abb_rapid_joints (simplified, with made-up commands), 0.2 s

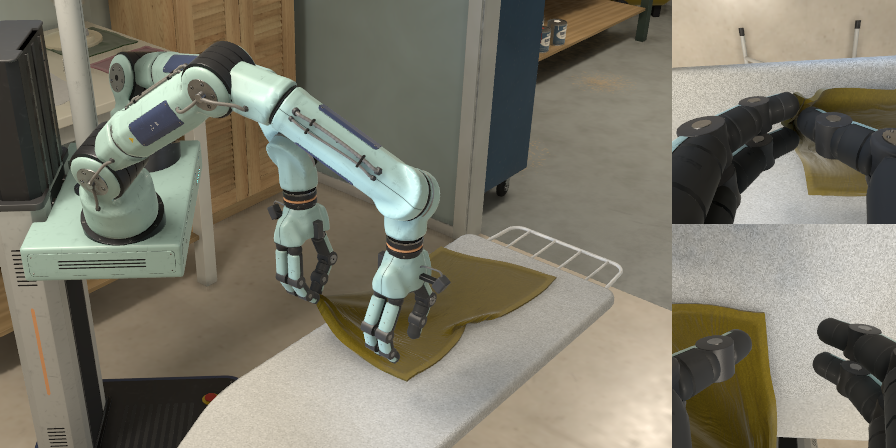R joints 25 36 -9 73 -34 72 89, 590 -593 991, 0 0 -100, -71 -71 0, 51, tips 0 -38 176, 15 36 178, -15 36 178. L joints -50 87 40 36 -80 96 -88, 435 -442 991, 5 -9 -99, 71 71 -3, 0, tips 0 22 175, 15 2 176, -15 2 176. Torso joints 556. Camera 419 -1880 1950, 4 87 -49, 100 -5 0
T_ROB_R: MoveAbsJ [25.2,36.1,-8.5,72.8,-33.7,72.4,88.8], v10, fine, tool0;
T_ROB_R: g_MoveTo 51.1;
T_ROB_R: Set_thumb [0.0,-37.7,176.2];
T_ROB_R: Set_index [15.2,35.8,178.4];
T_ROB_R: Set_middle [-15.2,35.9,178.2];
T_ROB_L: MoveAbsJ [-49.8,86.6,39.7,35.7,-79.9,95.7,-88.4], v10, fine, tool0;
T_ROB_L: g_MoveTo 0.0;
T_ROB_L: Set_thumb [0.0,22.1,175.2];
T_ROB_L: Set_index [15.2,2.4,175.6];
T_ROB_L: Set_middle [-15.2,1.7,176.3];
Set_torso [556.0];

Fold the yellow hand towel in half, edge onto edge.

T_ROB_R: MoveAbsJ [25.3,36.0,-6.2,75.9,-34.2,68.9,92.7], v150, fine, tool0;
T_ROB_R: Set_thumb [0.0,-37.5,176.5];
T_ROB_R: Set_index [15.2,35.5,178.3];
T_ROB_R: Set_middle [-15.2,35.8,178.4];
T_ROB_L: MoveAbsJ [-49.9,86.5,39.7,35.6,-79.8,95.9,-88.5], v10, fine, tool0;
T_ROB_L: Set_thumb [0.0,-3.8,163.5];
T_ROB_L: Set_index [15.2,18.9,166.3];
T_ROB_L: Set_middle [-15.2,19.1,166.4];
